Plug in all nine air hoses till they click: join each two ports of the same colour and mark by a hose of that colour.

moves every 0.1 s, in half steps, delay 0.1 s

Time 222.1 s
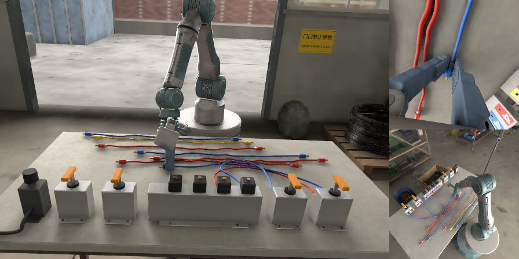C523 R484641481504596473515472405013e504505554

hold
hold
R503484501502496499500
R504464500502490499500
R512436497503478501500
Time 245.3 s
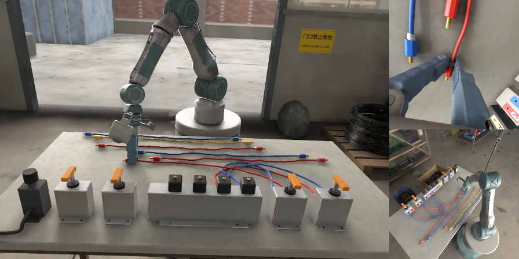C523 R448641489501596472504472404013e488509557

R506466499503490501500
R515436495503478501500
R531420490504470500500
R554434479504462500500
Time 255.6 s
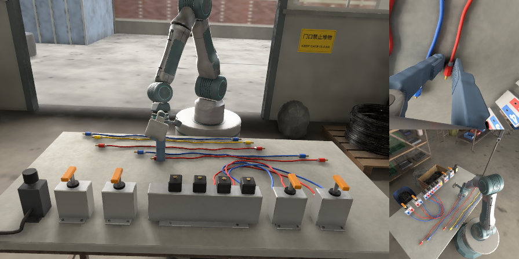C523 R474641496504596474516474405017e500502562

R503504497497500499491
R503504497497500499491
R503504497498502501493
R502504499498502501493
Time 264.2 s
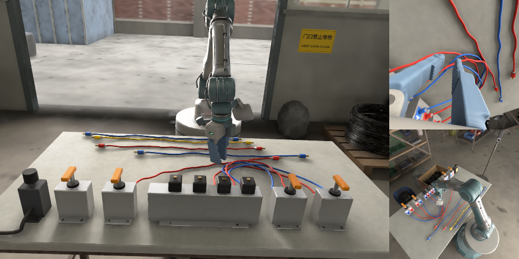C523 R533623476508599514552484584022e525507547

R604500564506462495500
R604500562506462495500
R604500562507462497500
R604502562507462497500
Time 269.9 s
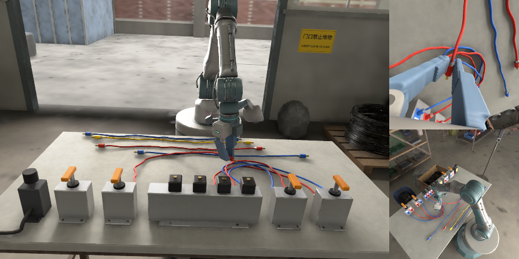C523 R531625475510599509574487566012e524506548

R412494442494538507500
R410496442495540509500
R408494443494540507500
R410494442496540506500
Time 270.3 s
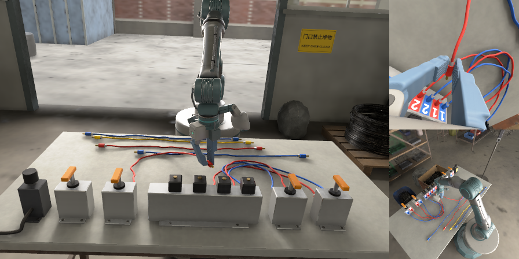C523 R513624463507600504589492544012e517510542

R411494444497538508500
R412498443497540508500
R417502444497538508500
R434516447497534508500
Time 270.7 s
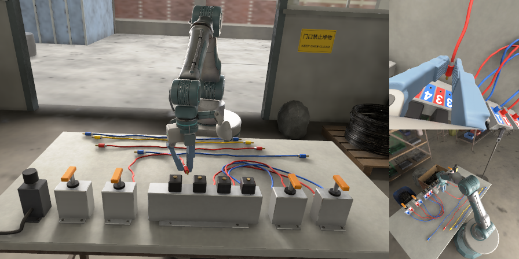C523 R496624451504600501598496518012e510517534

R456530452499528507500
R480538461498522505500
R494534472497514503500
R500520487
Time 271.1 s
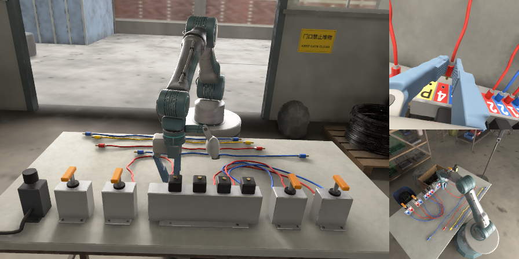C523 R489631442500600500600500502012e507525527

hold
R503496501500500500500
hold
hold
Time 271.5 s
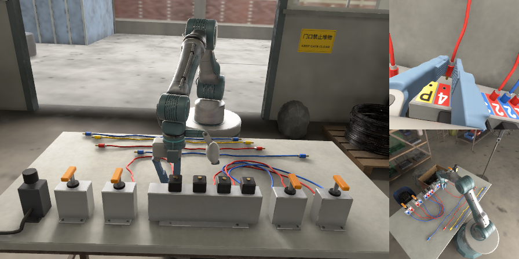C523 R489632442500600500600500501012e507526526

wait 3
R503498503
hold
hold
R503496501
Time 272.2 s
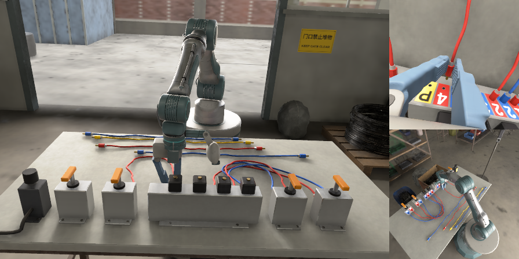C523 R490632442500600500600500501012e507526526

hold
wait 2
R500496491
R499496478
R500496471
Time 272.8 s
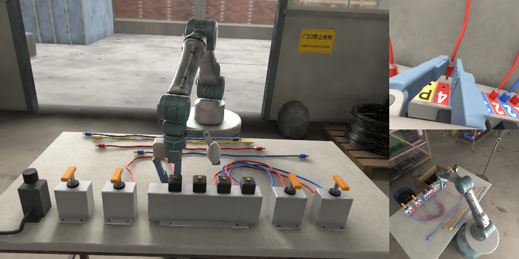C523 R490632440500600500600500501012e507527525

R501496473
R501496478498500501500
R500496480
R500498480
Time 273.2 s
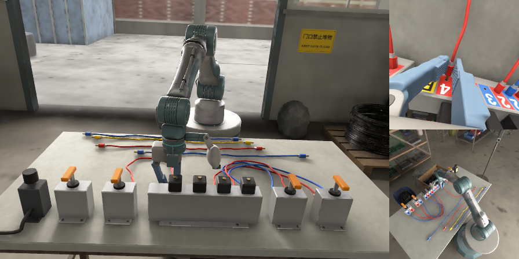C523 R490631434500600500600500501012e507531522

R501498482
R501498484
hold
hold
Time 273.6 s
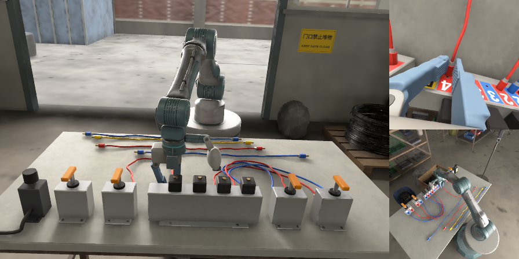C523 R490631433500600501600500501012e507533520

R500498487496500500500
R502498479
R501498473
R501498469
R501500469494498501500
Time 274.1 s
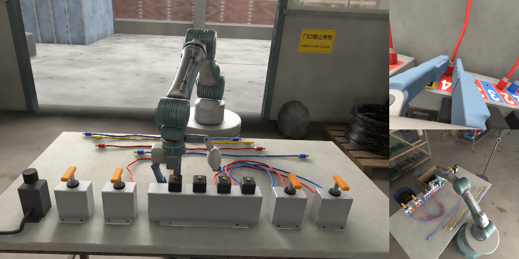C523 R490631433500600501600500500012e507535519

hold
hold
hold
R502498490496500500500
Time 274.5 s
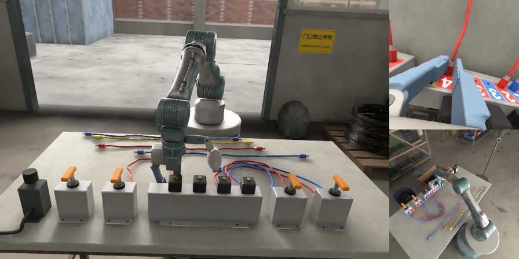C523 R490631432500600501600500500012e507536518

R502498499500500500500
R503498501
R503498501500500500510
R503498501500500500504
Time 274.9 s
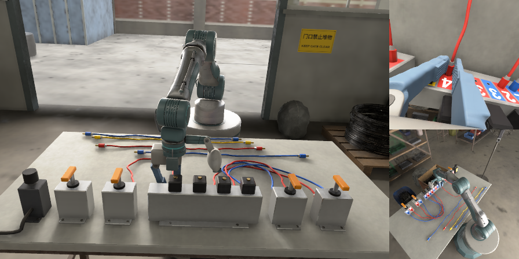C523 R490631432500600501600500500012e507534519

R503496501
R502480508499504498500
R500460515499510498500
R495444531498520496500
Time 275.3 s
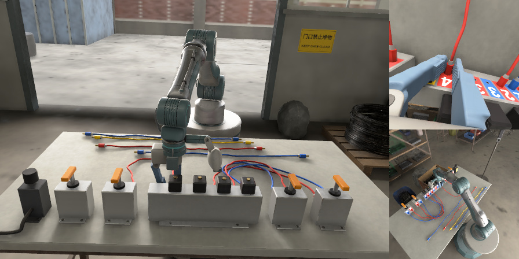C523 R490628432501600501600499497016e507532520

R488446550499530494506
R478464567498538492500
R471486575498540492500
R468500579497540495500
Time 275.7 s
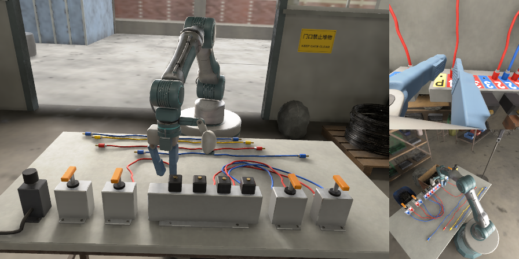C523 R486621444506600499596494474022e505522530

R468502579497540495500
R471502580497540495500
R470500578497540493500
R470500578497540493500
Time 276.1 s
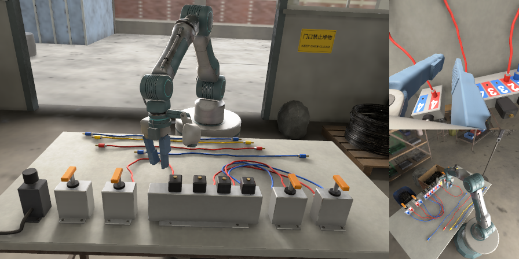C523 R479622459509599494585489448022e502513542

R468500579496542495500
R467502577496540495500
R469500576496540495500
R469500576496540495500
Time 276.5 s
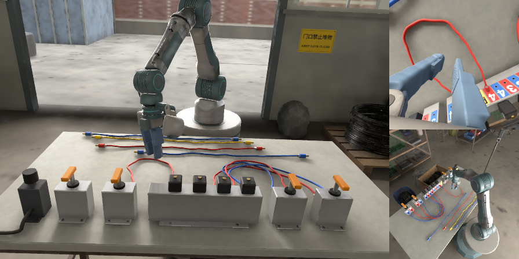C523 R472623474511599488566483427022e500506553

R468500579495540498500
R468500579495540498500
R468502579495540498500
R467506577495540498500
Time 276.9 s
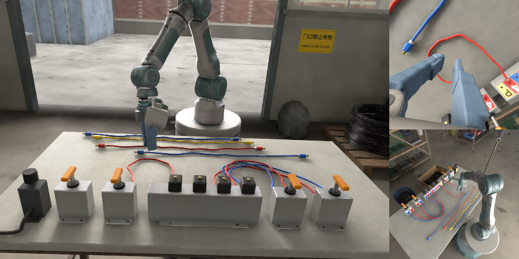C523 R465623489509598481542479412022e500501565

R467512577495540498500
R467522577493540499500
R470530573493538499500
R477530559496530500500
